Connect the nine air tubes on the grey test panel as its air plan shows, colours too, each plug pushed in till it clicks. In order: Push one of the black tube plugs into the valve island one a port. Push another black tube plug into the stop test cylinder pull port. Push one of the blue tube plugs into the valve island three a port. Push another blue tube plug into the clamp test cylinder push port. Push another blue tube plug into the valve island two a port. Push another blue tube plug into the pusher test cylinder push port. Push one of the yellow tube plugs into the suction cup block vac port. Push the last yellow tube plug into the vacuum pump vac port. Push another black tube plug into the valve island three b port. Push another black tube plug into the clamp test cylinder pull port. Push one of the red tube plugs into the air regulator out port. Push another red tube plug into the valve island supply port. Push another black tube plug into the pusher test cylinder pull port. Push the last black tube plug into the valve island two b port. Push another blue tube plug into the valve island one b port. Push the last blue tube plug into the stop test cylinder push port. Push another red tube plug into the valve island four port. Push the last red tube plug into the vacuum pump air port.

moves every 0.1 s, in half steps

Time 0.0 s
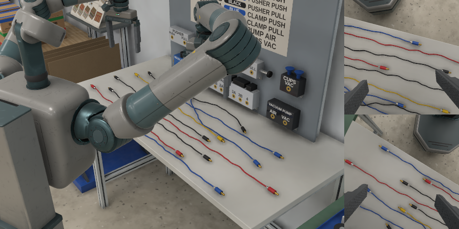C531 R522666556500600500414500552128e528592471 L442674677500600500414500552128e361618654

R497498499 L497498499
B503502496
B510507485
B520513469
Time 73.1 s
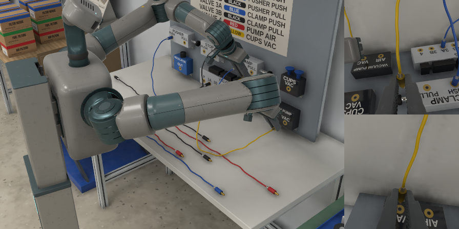C531 R596733602546582533441500581013e552640504 L567687625546582534441500581013e483626669

hold
hold
L498498501
hold
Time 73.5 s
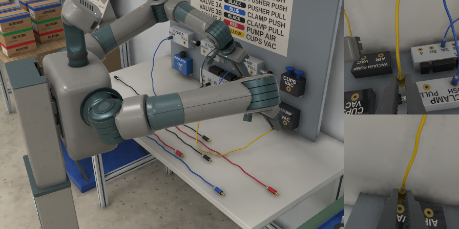C531 R596733602546582533441500581013e552640504 L567686625547582534441500581013e483626669

hold
R497498502 L498498504
hold
R498498504
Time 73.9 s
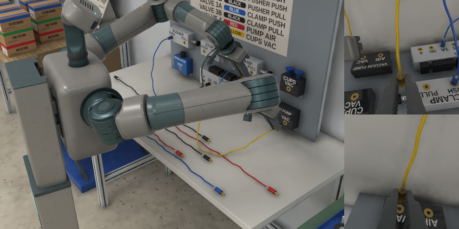C531 R596733602546582533441500581013e553640504 L567686626546582534441500581013e483626669

L497498502
hold
hold
hold
R507496507
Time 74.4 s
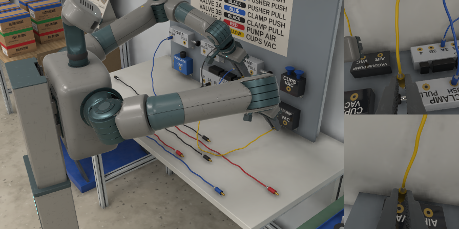C531 R596733603546582533441500581013e553640505 L567686626546582534441500581013e483626670

R518494517
R523494521
R521496522
R519498519
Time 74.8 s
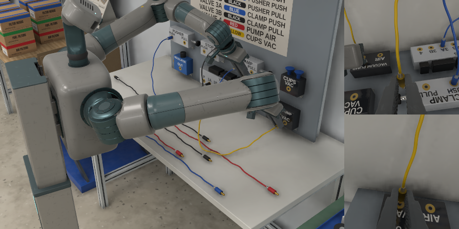C531 R600733606546582533441500581013e553640508 L567686626546582534441500581013e483626670

R517498515
R512498511
hold
hold
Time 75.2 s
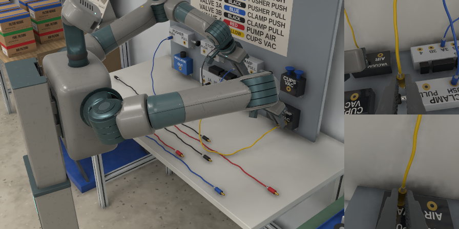C531 R602733607546582533441500581013e553641510 L567686626547582534441500581013e483626670

hold
R502496503
R514496510
R525496520
R526498521
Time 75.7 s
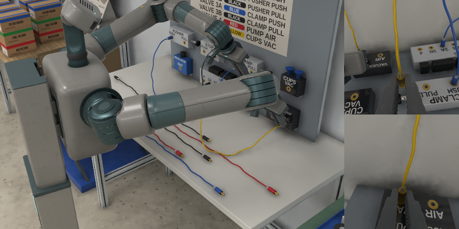C531 R603733608545583533441500581013e553641511 L567686625547582534441500581013e483626670

hold
R504498507
R493496497
R492496495
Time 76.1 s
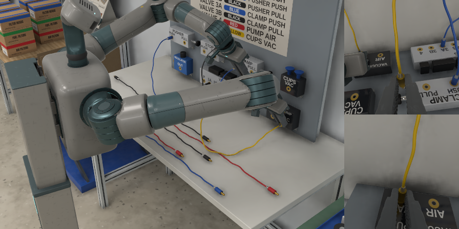C531 R604733609546583533441500581013e553642512 L567686626546582534441500581013e483626669

hold
hold
hold
hold
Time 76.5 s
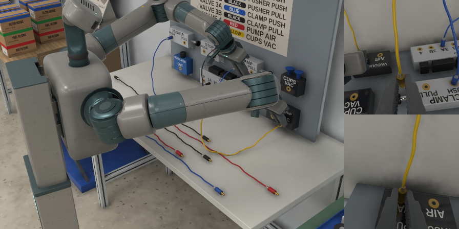C531 R604733609546582533441500581013e553642511 L567687626546582534441500581013e483626670

hold
R497496499
R497496499500500500500
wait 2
R497498499
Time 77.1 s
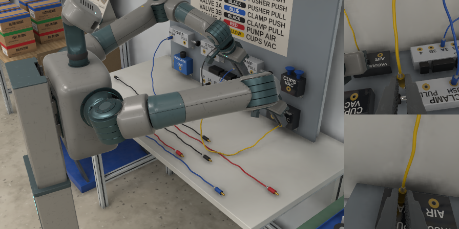C531 R604733609546582533441500581013e553642511 L567686626546582534441500581013e483626670

hold
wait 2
R497498499500500500512
hold
hold
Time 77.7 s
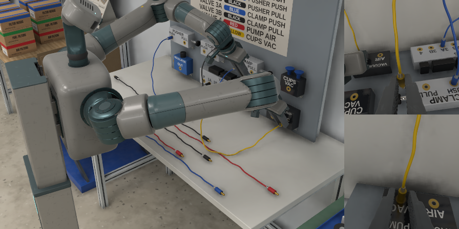C531 R604733609546582534441500581025e553642511 L567686626546582534441500581013e483626670

hold
R493492497
R476474485
R456452472
R440430458
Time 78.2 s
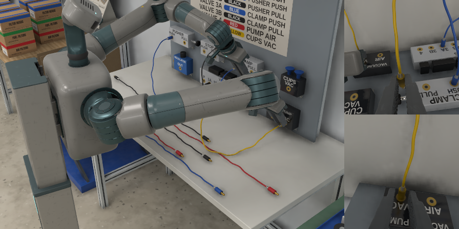C531 R601729606547582534441500581025e552640508 L567687626546582534441500581013e483626670

R430418450500500500505
R430408447
R432404446e476434437
R438398447
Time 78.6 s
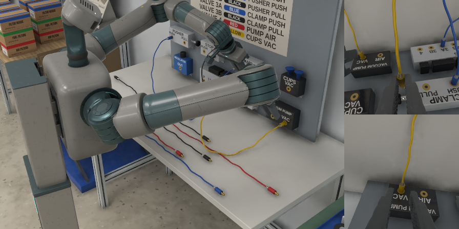C531 R590715598547581534441500581030e550630497 L567686626546582534441500581013e483626670

R448394448
R466388451498504501500
R487386454498512501500
R520396454498524501500e471446478
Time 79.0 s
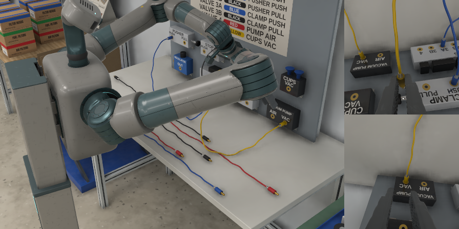C531 R585700590548582533443500582030e544620487 L567686626546582534441500581013e483626670

R543414449498534501500e478456488
R546454427498540501500e484474482
R534494405500542500500e490496466
R516528385500544500500e493510452
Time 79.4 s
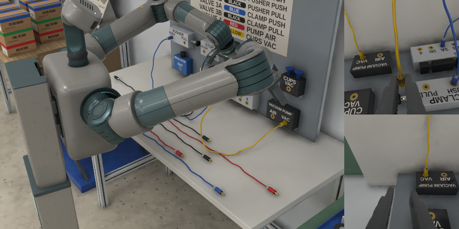C531 R592691578553582521463500593030e541614483 L567687626546582534441500581013e483626670

R503546379500544500500 L501498494
R492554381499546498500 L518502479
R486558385499546498500e506550451 L538506459
R481562386499544498500e506558451 L553512435
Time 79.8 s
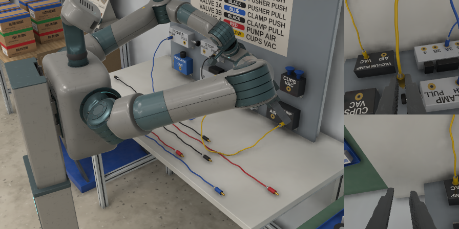C531 R591699558557582507487500599030e540618474 L570687622546582534441500581013e485627666

R481564386500544500500 L559514414
R478564385500544500500 L559514400
R475564388498544501500e503564453 L558514398
R473566389498544501500e502566456 L569518415
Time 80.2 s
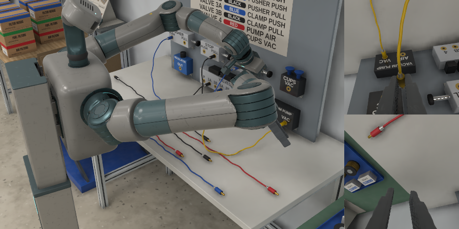C531 R589710540557582494512500599030e540627465 L581690606546582534441499580013e493629650

R474566393498544501500 L579522442
R475560402500536500500 L582522480
R477552417500526500500 L572518508
R483532447 L547510517
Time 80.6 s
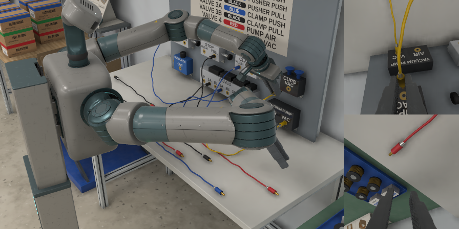C531 R585720524554582483530499595030e539636457 L594694602546582534441499581013e499635637

R488516474
R493502493497502499500 L504498507
hold
hold
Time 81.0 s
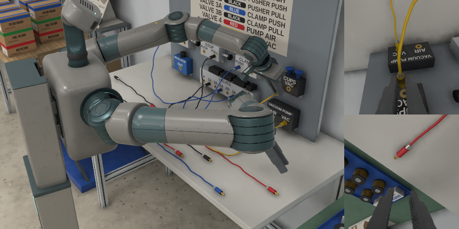C531 R584722522554582481532500595030e539638455 L595694603547582534441500581013e499636636

hold
hold
hold
L508498509
L518500517501500497500
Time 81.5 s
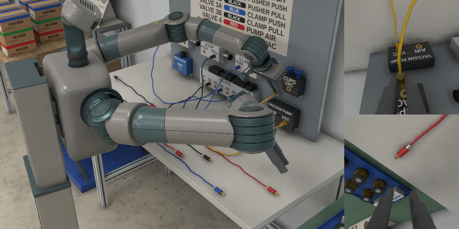C531 R584722522554582481532501595030e539638455 L596694603547582534441500581013e499636636

L524500523
R498498501 L523500521
L522496519
L521496518
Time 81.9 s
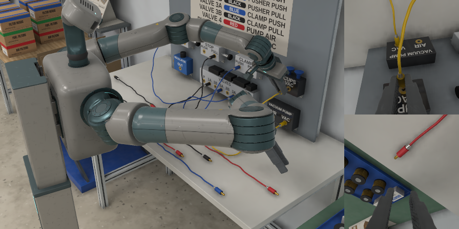C531 R584722522554582481532501595030e539638456 L600694607547581534441500581013e500637635

L526496521
L531498525
L530498524
hold
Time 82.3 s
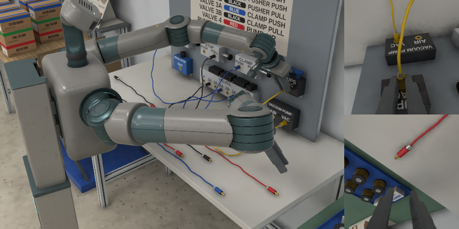C531 R584721522554582481532500595030e539638456 L603694609546582534441500580013e501639632

L507498507
L496498500
L494498499
hold
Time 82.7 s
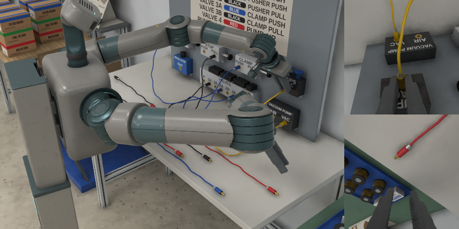C531 R584722522554582481532501595030e539638456 L604694609546582534441500581013e500639633

L494498499
hold
hold
hold
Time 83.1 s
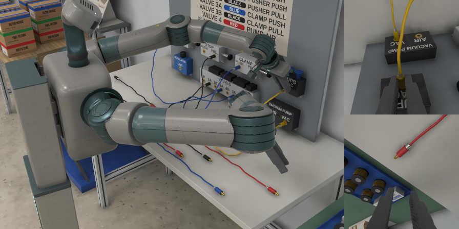C531 R585722522554582481532501595030e539638456 L603694609547581534441500581013e500638634

L494498499500500500512
hold
hold
hold
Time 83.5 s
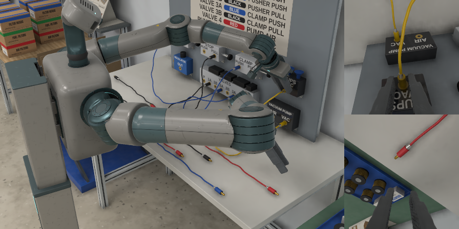C531 R584722522554582481532501595030e539638455 L603694609547581534441500581025e500638634

R494496506 L484486498
R490494514500502500500 L461464492
R482490521500504500500 L433448500500498500505
R478486529500506500500 L406444525500494500500
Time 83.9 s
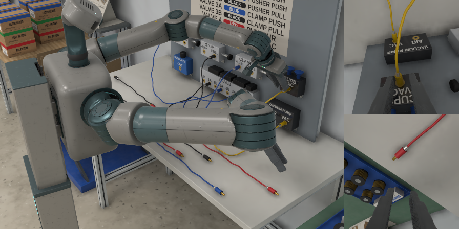C531 R583721524554582481533500594030e539637457 L597689608547581535441500580030e499635637

R474484533500510500500 L395458558498486501500
R473484536500514500500 L393476588498476501500
R473484539500518500500 L396492608498468501500
R473484536500520500500 L397500614499464503500
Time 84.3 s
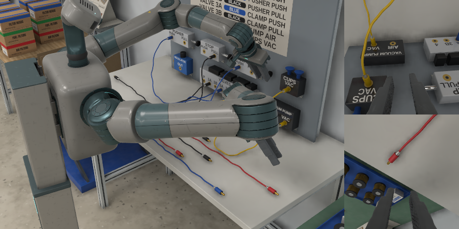C531 R580719529553582477539500592030e543635465 L583685619544581539433501574030e492628653

R473484536500520500500 L396504615499462503500
R471484536500520500500e518482565 L393504612499460503500
R471484536500518500500 L390506609501460502500
R472486537500518500500 L390506609501460502500
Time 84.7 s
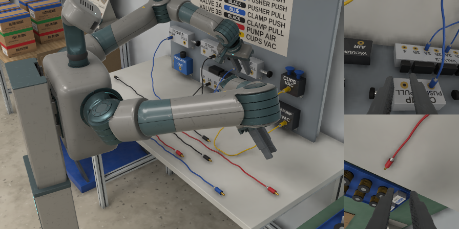C531 R575717535549582471550500587030e545632474 L565686639534581548418501557030e484626667

R472486537500518500500 L387506609501460502500
R472486537500520500500 L387506606499460503500e441488574
R472486537500520500500 L384506604498460501500e435476568
R472486537500520500500 L384506604498460501500e431472566
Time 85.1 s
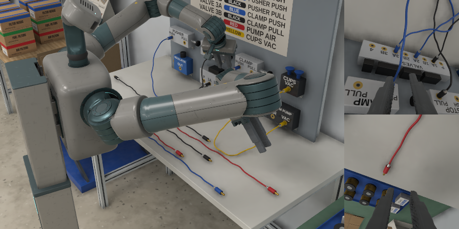C531 R571715541546582466559500581030e547630484 L547688656523581554407501538030e475624679

R472486537500520500500 L382506602498460501500e425462558
R473486539500518500500 L382506602499462503500e426468555
R473486539500518500500 L383506599499462503500e424476556
R473488539500518500500 L382504597501462502500e421472551
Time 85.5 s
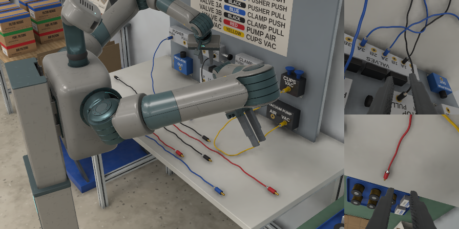C531 R567713548542582461567500574030e549629493 L529689672511582557402501518030e462618689

R474488538499520498500 L384504596500460500500e418478550
R474488538499520498500 L383506595500460500500e417488551
R474486538500520500500 L383506595498460501500e415506557
R473488539500520500500e497488559 L383506595499460503500e414514558
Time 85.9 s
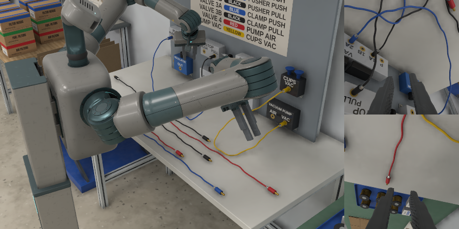C531 R563711554538582457575500566030e549628503 L510690687499582557400501496030e448615698

R473488539500518500500e491474563 L383506595499462503500e410518556
R473488539500518500500e487470565 L384504594501462502500
R474488538500518500500e489476560 L383506592501462502500
R474488538500520500500 L382504590500462500500
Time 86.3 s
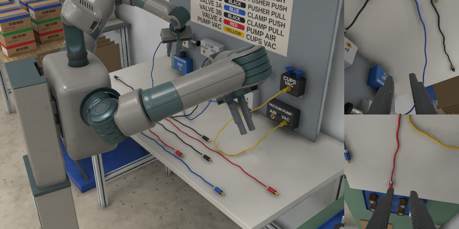C531 R559709561533582453582500558030e548623513 L492691703486582556403501475030e432618707

R476490537502518499500 L384504589500462500500
R476490537502516499500 L384504589500462500500
R478490536500512500500 L391504585501464502500
R480492532 L399504579501470502500e412532526
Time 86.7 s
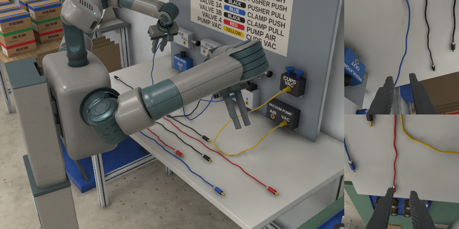C531 R556708567529582450586500550030e547623520 L474692718475582551410501456030e414624715

R485494524 L422502560501480502500
L452500536
hold
hold
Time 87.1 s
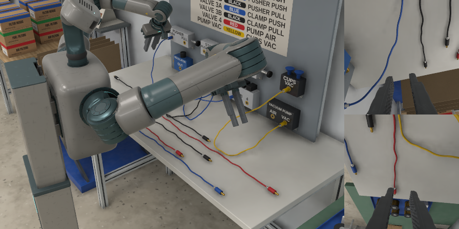C531 R554707569528582450587500550030e546623524 L466693724472582550413500450030e405627717

hold
hold
hold
hold
